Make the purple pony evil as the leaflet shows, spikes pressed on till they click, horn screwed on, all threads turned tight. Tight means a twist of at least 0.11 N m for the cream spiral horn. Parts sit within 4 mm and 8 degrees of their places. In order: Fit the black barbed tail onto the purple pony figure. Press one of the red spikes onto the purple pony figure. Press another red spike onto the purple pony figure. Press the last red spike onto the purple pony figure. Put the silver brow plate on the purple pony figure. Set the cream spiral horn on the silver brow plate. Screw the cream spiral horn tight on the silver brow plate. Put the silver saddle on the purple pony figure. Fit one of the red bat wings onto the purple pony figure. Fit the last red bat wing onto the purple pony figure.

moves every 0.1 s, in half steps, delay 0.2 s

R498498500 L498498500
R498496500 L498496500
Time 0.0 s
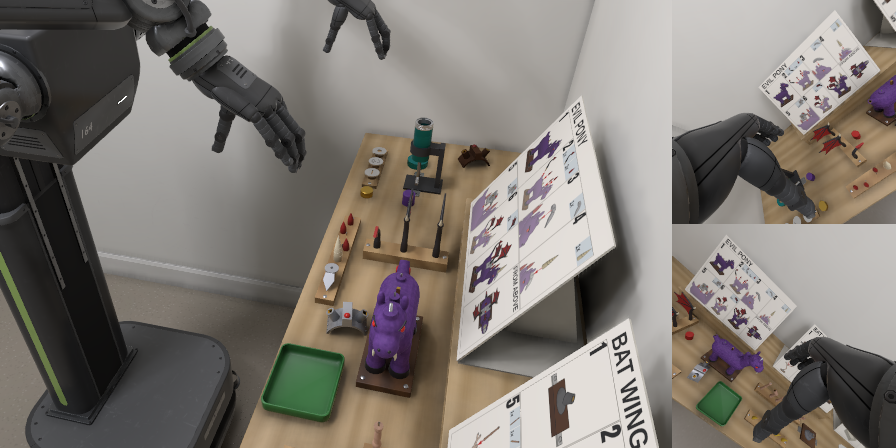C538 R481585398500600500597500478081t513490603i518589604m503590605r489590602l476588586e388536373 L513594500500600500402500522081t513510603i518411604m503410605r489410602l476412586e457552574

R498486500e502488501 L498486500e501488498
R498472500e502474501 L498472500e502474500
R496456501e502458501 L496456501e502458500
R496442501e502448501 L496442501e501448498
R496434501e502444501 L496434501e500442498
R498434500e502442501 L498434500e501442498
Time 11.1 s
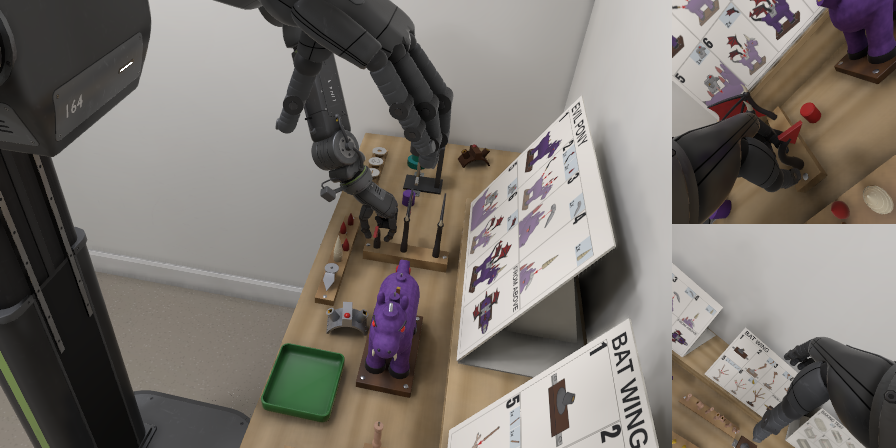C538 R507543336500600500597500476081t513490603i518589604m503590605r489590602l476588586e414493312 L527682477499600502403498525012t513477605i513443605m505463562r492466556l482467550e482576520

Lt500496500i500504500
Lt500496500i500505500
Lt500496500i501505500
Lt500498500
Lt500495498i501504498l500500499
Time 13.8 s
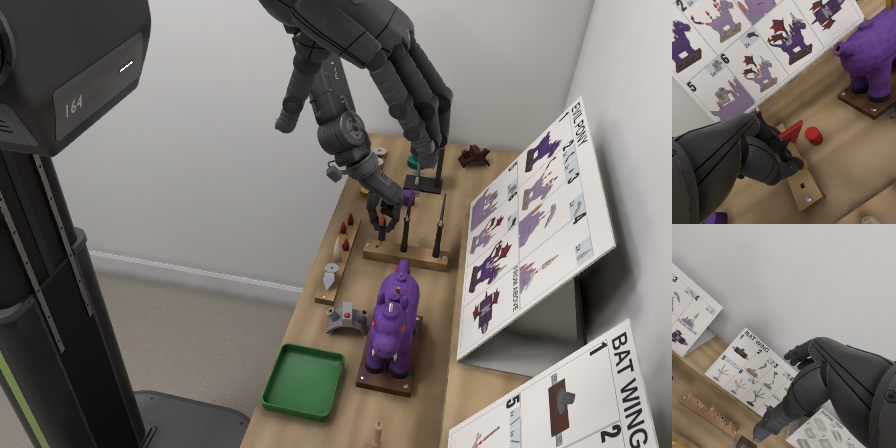C538 R507543336500600500597500476081t513490603i518589604m503590605r489590602l476588586e414493312 L529672472496599489403499525001t513470604i513451605m506462552r491464547l482465542e481571524

L519450447449498510500
L519450449449498510500
L519450447449498510500
L519452447449496510500
L519452447451496511500
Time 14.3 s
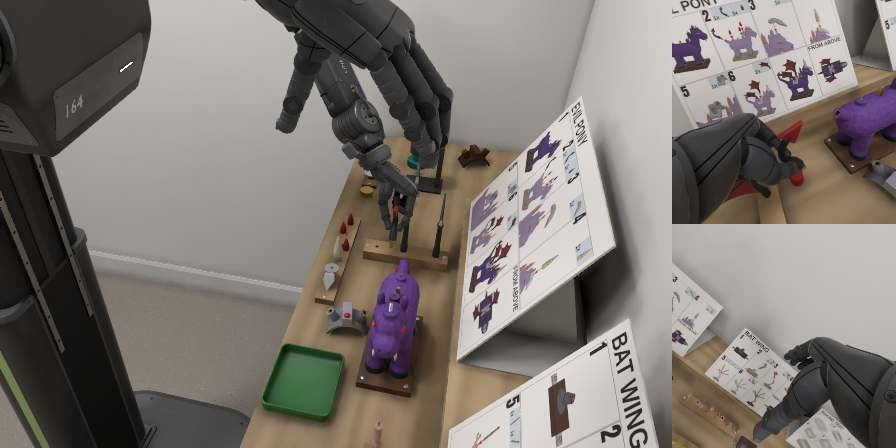C538 R507543336500600500597500476081t513490603i518589604m503590605r489590602l476588586e414493312 L533661460489588454403500523001t513470604i513451605m506462552r491464547l482465542e479572526

L517454448453496511500
L516460452457498509500
L509476458467498507500
L503492466478498504500
L498502478
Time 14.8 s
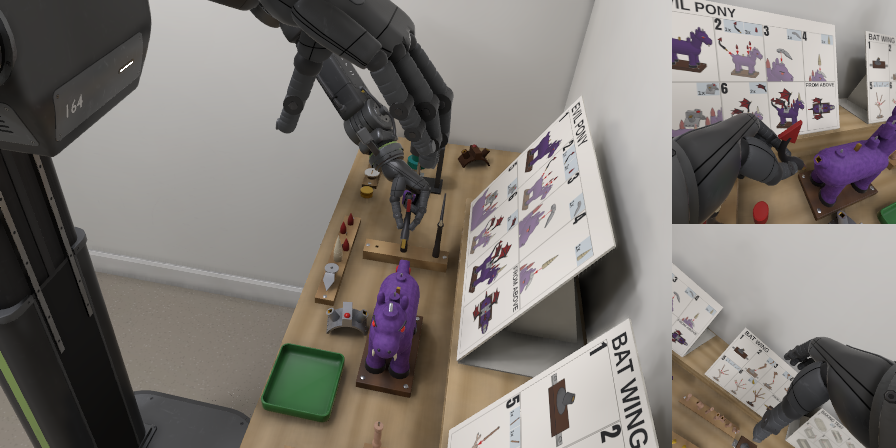C538 R507543336500600500597500476081t513490603i518589604m503590605r489590602l476588586e414493312 L537652449485568428402500521001t513470604i513451605m506462552r491464547l482465542e477577525

hold
hold
hold
hold
L497500497
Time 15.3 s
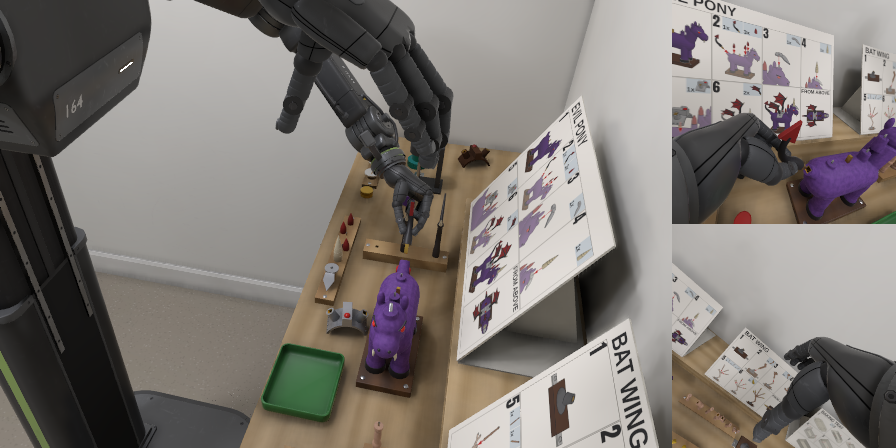C538 R507543336500600500597500476081t513490603i518589604m503590605r489590602l476588586e414493312 L537652445484563424402501521001t513470604i513451605m506462552r491464547l482465542e476581523

hold
L497502495501500498500
L497504495
L496504493
L498504492
L495506491
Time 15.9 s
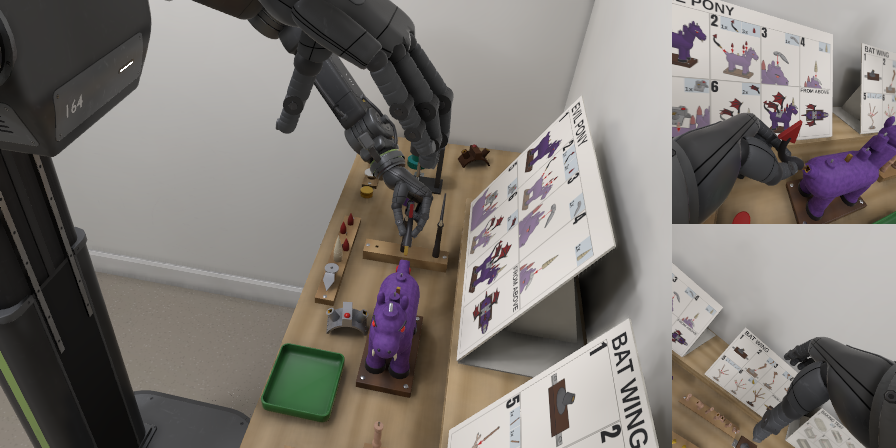C538 R507543336500600500597500476081t513490603i518589604m503590605r489590602l476588586e414493312 L537652444485563424402501521001t513470604i513451605m506462552r491464547l482465542e476582522

L495508489
L494510487
L494512487t502489496r500499500
L494512487
L494510487
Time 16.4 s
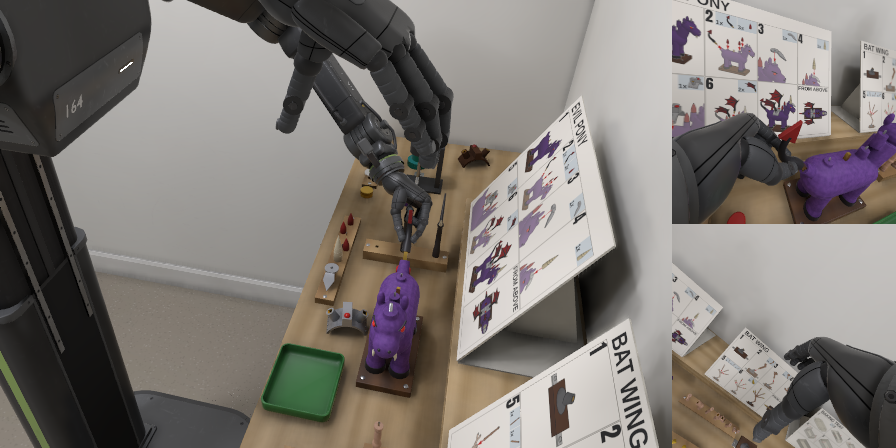C538 R507543336500600500597500476081t513490603i518589604m503590605r489590602l476588586e414493312 L536654442485563424402501521001t513470604i513450605m506462552r491464547l482465542e476584521

L495508489
L495506491
L496504493
hold
hold
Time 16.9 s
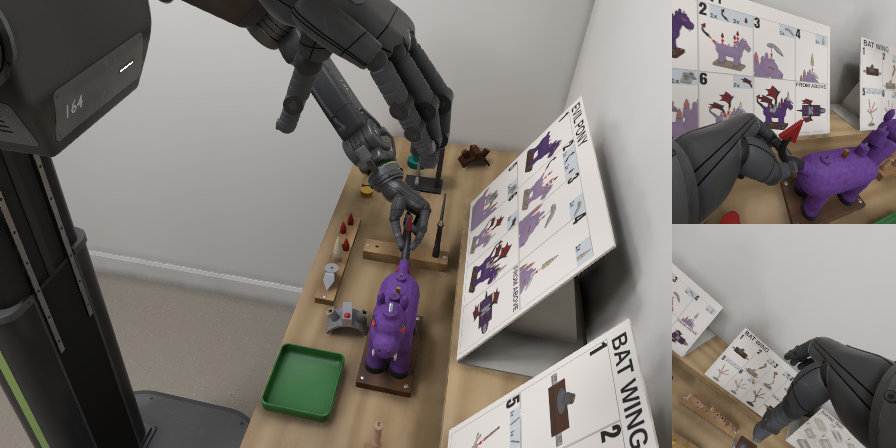C538 R507543336500600500597500476081t513490603i518589604m503590605r489590602l476588586e414493312 L536656440485563424402501521001t513469604i513450605m506462552r491464547l482465542e476586519

hold
Lt501492497i501508497
Lt500497499i500503499
Lt500501500i500499500
Lt500501500i500499500
Lt500502500i500498500
Lt501503500i500498500
Lt501506500i500494500m500500501r500501501l500500501
Lt500508500i500493500m500500502r500500503l501502502
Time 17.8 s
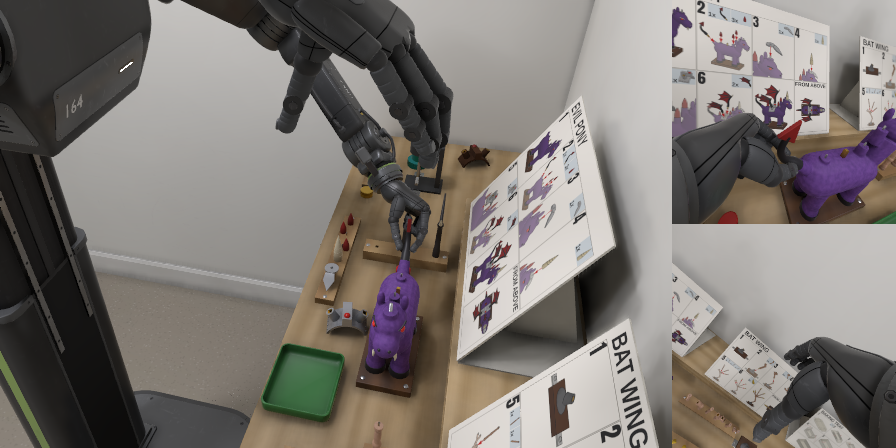C538 R507543336500600500597500476081t513490603i518589604m503590605r489590602l476588586e414493312 L536656439485563424402501521004t513472604i513448605m506462552r491464547l482465542e476586519

Lt499507500m500501507r500501504l500501503
Lm500501507r500503504l501501505
Lm500501506r500502504l500501504
Lm500500504r500501504
Ll500501502
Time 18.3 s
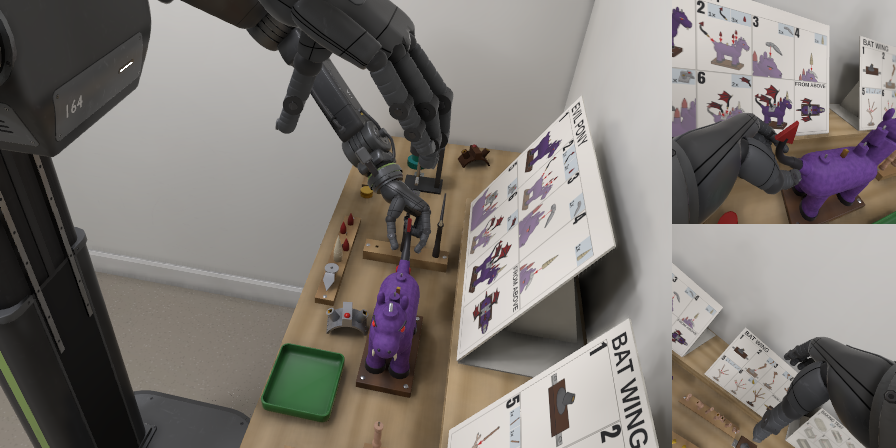C538 R507543336500600500597500476081t513490603i518589604m503590605r489590602l476588586e414493312 L536656439485563424402501521015t513480604i513441605m506463558r491465551l482466546e476586519

hold
Lr500500501
Ll501499501
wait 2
L501490510
L502480524
L502468547506500498500
L497464567512500497500
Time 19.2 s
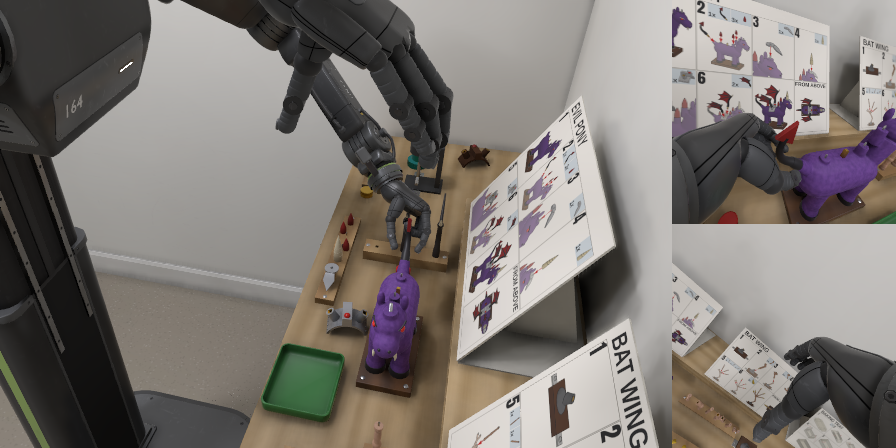C538 R507543336500600500597500476081t513490603i518589604m503590605r489590602l476588586e414493312 L536656440485563424402501521016t513480604i513440605m506463562r491466555l482467550e476586519

L482482571526500495500
L464508568537502492500
L450530561545502492500
L445540556549502491500
L442544555551500490500e496470518
